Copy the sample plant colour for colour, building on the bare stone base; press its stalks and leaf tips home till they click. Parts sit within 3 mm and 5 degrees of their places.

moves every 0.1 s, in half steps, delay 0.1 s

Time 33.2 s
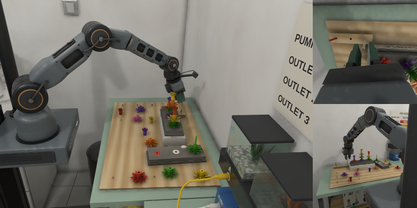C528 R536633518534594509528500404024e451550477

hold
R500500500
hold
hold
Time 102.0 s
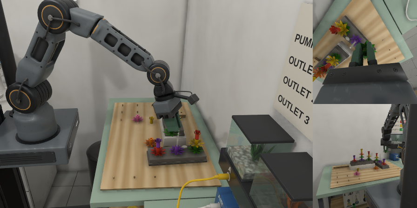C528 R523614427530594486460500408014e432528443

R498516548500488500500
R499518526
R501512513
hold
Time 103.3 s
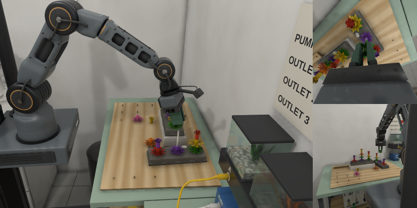C528 R528616437531595489468500405014e436530446

R511508496
R503508498
R500510500
R500512500
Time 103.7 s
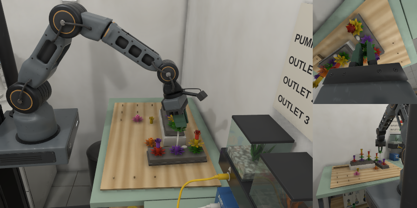C528 R531618436531594489468500405014e439532445

R500510500
R500506500
hold
hold
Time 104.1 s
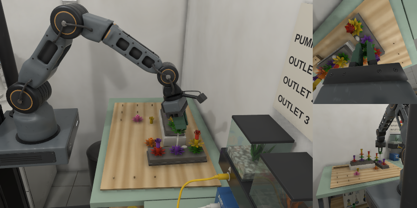C528 R530619436531594489468500405014e440533445

R500522500
R500546500
R500562500
R500562500
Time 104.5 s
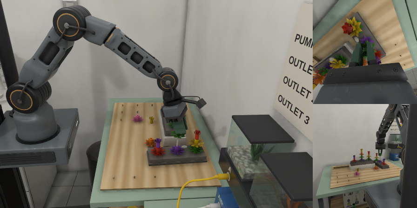C528 R531626436531594489468500405014e441534445

R500552500
R500536500500498500510
R500516500
hold
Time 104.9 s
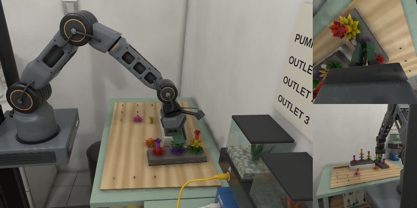C528 R530635436531594489468500405014e446538445

hold
hold
hold
R500484500
R496468500500500500519
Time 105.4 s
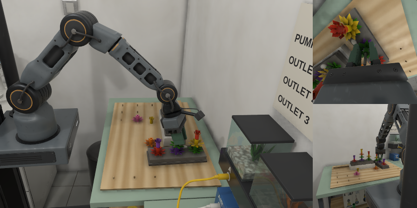C528 R530635436531595489468500405024e446538445

R473460509
R447462520500498500500
R430468535500494500500
R425476547501490502500
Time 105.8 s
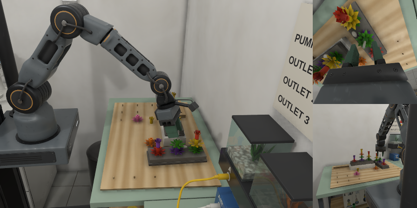C528 R523627439531594490469500405041e439533446

R429506556501488502500
R436536561501486502500
R447560555502486503500
R455570545502488503500
